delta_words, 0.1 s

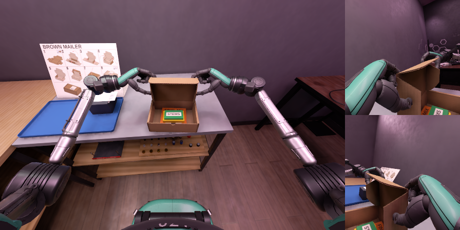R 101 297 428, -82 58 3, -43 -65 62, 33, tips 14 13 124, 15 80 125, 6 43 74, -10 40 66, -21 39 60. L -90 298 432, 82 58 1, -45 65 -60, 33, tips 14 -13 124, 15 -79 125, 6 -43 75, -10 -40 66, -22 -40 60. Base. Head 0 41. Camera 1285, 0 75 66, 100 0 0

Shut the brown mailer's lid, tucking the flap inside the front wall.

R left 3 down 17 near 24 tipaway 8 ccw 1 tipright 4 close 2t503501501i500500500m499500500r500499501l500500500 L right 2 down 18 near 23 tipaway 8 cw 1 tipleft 4 close 1t503499500i501500500m500500500r500500500l500500500 B500500500 E500500
